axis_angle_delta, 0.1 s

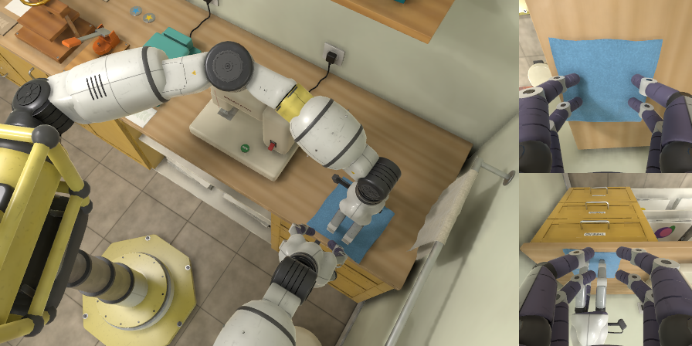R 798 168 903, 20 45 -87, -91 40 0, 46, tips 29 -36 235, 29 36 234, -29 36 234, -29 -36 235. L 915 308 828, -1 0 -100, 50 87 0, 110, tips 29 68 235, 29 -68 234, -29 -68 235, -29 68 235. Camera 694 -113 2112, -8 38 -92, 99 16 -2

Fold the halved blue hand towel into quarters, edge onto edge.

right position: 0.0 0.0 0.0; gripper: 4.6; thumb: 0.0 0.0 0.0; index: 0.0 0.1 0.0; middle: 0.0 0.0 0.0; ring: 0.0 0.0 0.0
left position: 0.0 0.0 -0.4; gripper: 11.0; thumb: 0.0 0.0 0.0; index: 0.0 0.0 0.0; middle: 0.0 -0.1 0.0; ring: 0.0 0.1 0.0
